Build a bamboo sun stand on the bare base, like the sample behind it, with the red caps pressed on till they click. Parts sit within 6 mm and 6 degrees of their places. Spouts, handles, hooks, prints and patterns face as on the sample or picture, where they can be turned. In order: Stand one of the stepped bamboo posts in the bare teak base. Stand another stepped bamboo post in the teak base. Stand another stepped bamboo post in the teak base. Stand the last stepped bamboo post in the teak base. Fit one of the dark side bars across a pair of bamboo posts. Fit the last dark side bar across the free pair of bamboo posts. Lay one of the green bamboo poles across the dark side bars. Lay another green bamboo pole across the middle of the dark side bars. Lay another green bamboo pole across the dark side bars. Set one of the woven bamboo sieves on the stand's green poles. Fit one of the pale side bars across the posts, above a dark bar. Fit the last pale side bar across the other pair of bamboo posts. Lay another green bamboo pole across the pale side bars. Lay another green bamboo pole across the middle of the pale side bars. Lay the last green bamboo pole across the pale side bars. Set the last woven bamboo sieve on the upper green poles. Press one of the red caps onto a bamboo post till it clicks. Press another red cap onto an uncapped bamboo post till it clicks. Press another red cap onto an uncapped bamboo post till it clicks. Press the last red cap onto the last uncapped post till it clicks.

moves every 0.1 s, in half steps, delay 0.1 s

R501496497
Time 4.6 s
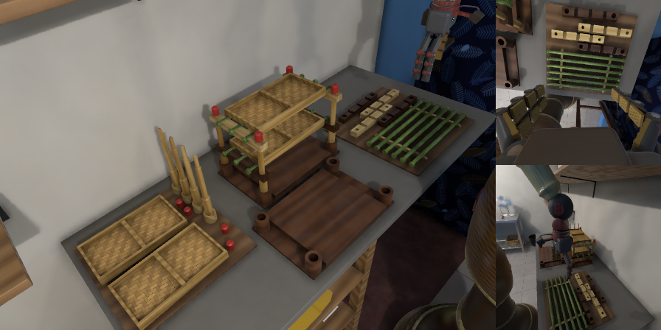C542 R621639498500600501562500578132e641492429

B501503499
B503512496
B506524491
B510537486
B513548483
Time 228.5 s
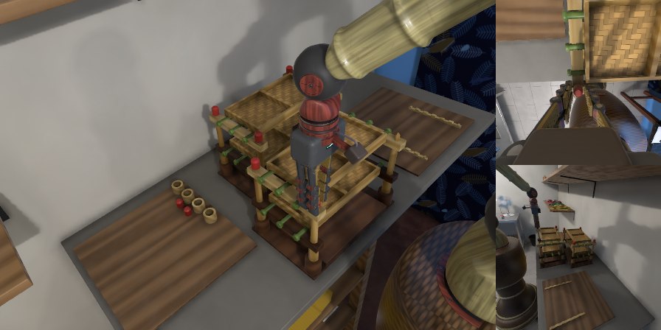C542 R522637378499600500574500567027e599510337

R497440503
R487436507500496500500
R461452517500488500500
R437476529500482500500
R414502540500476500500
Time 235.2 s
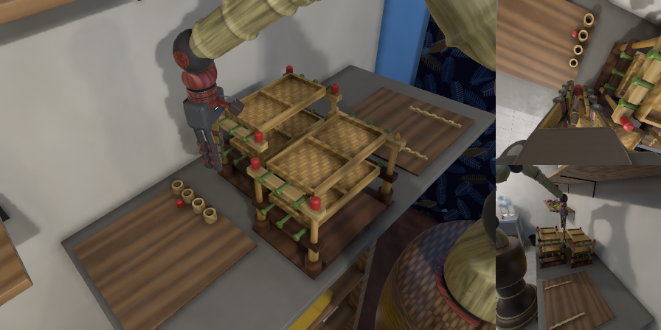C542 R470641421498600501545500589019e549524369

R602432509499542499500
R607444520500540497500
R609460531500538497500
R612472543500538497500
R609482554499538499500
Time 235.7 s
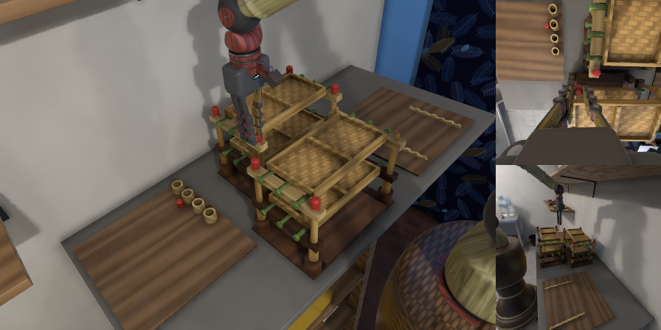C542 R494626424498600501572501569019e569514362

R606486563499536499500
R601490569500534497500
R600492574500534497500
R597496576501534499500
R597498579501534499500
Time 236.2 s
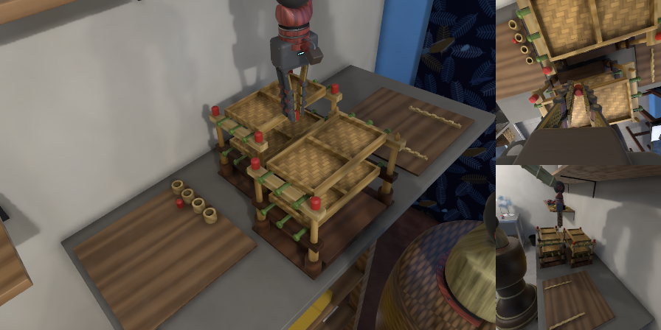C542 R520623439499600500590501544019e578512363

R595502581501534499500
R591508579500532497500
R584516575501528499500
R568524557501522499500
R546526537
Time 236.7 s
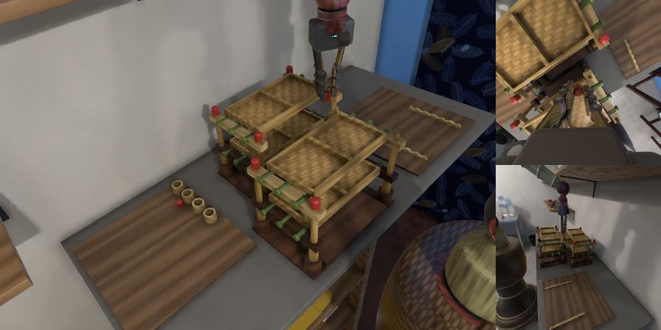C542 R542625459499600500598501517019e582514371

R525522518
R508510506
R500500500501500499500
hold
hold
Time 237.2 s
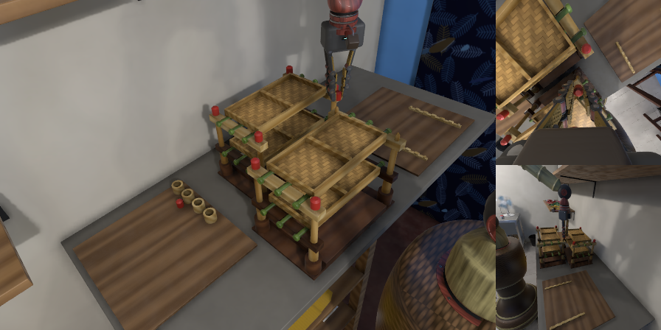C542 R548629464499600501599501512019e583516375

hold
hold
R500498497
R499498496
hold
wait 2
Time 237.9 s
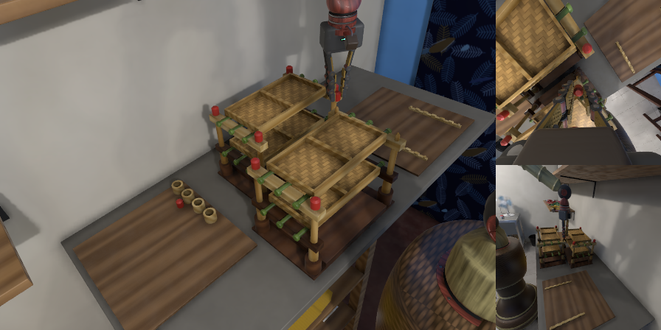C542 R548629464499600501599501512019e583516375

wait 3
R502508487
R502520479
R503528480
R502526490
R502528496
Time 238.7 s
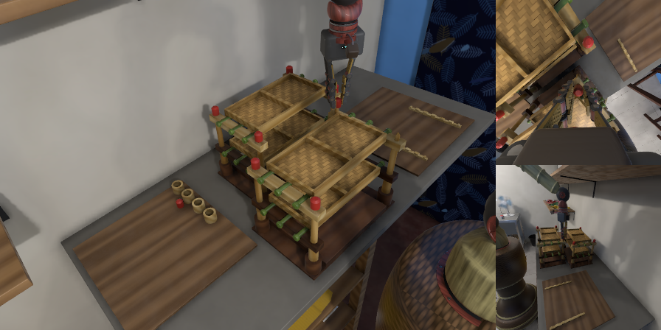C542 R548633461499600501599500512019e583516374

R503526497
R503522497
R503522494
R503524494
hold
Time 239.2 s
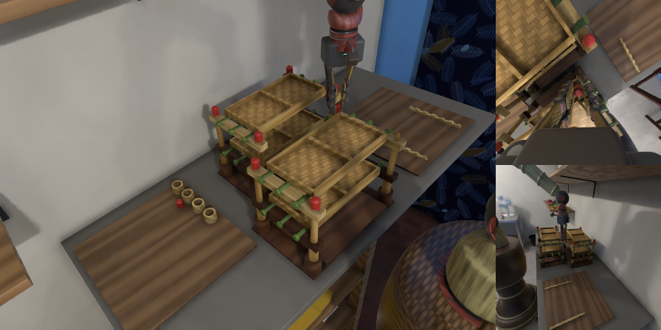C542 R548637461499600502599501512019e582517376

hold
R503508497
R502494496
R503490497
hold
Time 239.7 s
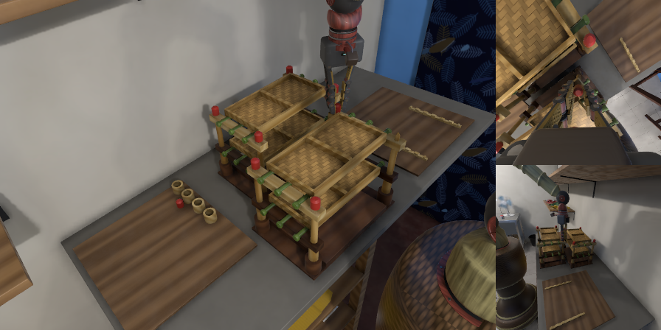C542 R548637461499600501599501512019e582517376

hold
hold
hold
hold
R500494497
R500498497501500499510
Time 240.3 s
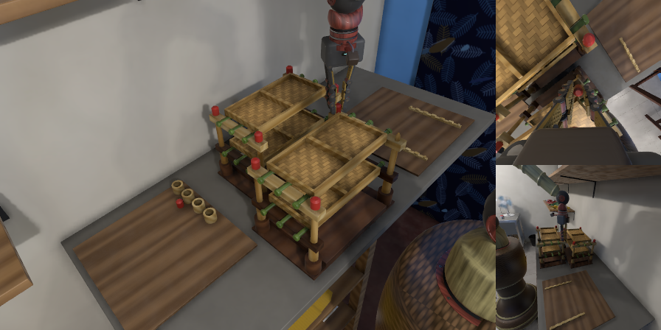C542 R548637461499600501599501512019e582517375

R500498497500500497508
R500498497499500499500
hold
hold
hold
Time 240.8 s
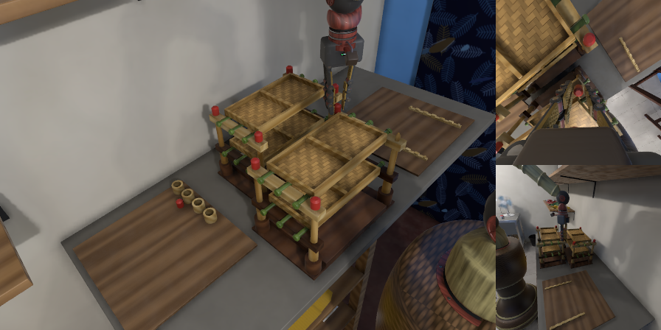C542 R548637461500600501599500512028e582517376

R503496497500500500505
R503480497
R500460497
R493438493500502500500
R486432483
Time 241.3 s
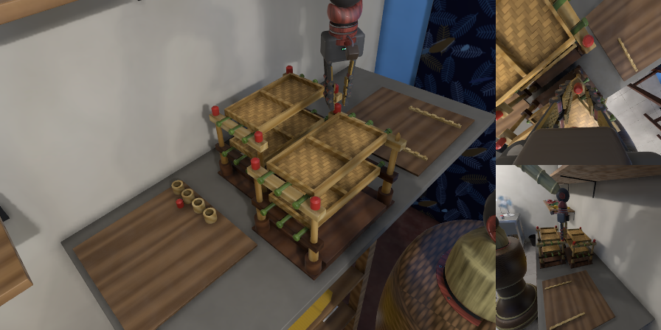C542 R548632461499600501599500512031e583516374

R464442465500506500500
R445458447500510500500
R424478431500512500500
R413488425500514500500
R407498425500514500500
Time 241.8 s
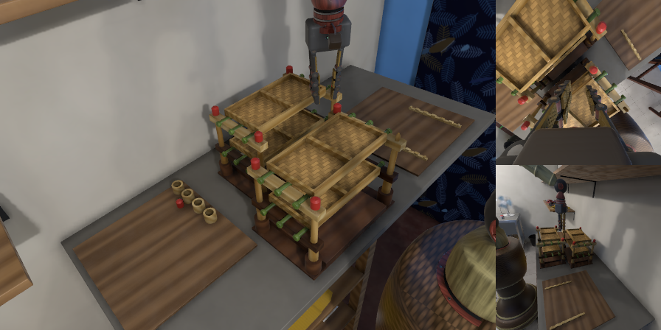C542 R535622450500600501600500505032e583512366

R409502427499516501500
R406506429499516501500
R404506434499516501500
R401512439499516501500
R400518446500516503500
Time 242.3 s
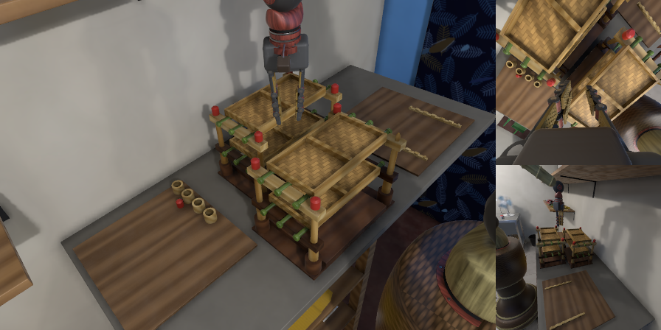C542 R511623432501600501600500491032e577512361

R397526455500516503500
R396532466500518503500
R397544479497518503500
R398554491497518503500
R402562504500518503500
